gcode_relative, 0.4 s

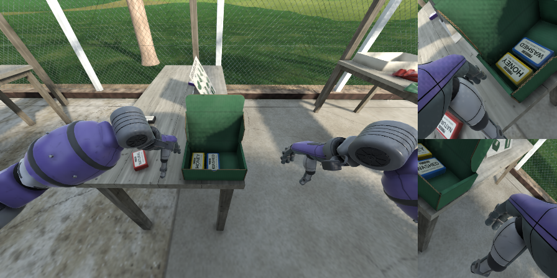R 437 -273 911, -7 -1 -100, 97 21 -7, 68, tips 15 6 125, 21 89 125, 4 88 125, -12 89 121. L 481 133 897, -14 3 -99, -97 21 15, 96, tips 15 13 123, 21 -107 124, 4 -108 125, -13 -108 121. Base. Head 0 43. Camera 178 0 1290, 73 0 -68, 0 -100 0

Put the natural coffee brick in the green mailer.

T1 G91 G1 X0.0 Y0.0 Z0.0 A0.0 B0.0 C0.0 S68.3
T2 G91 G1 X31.5 Y68.3 Z4.7 A0.3 B-3.0 C13.1 S96.0
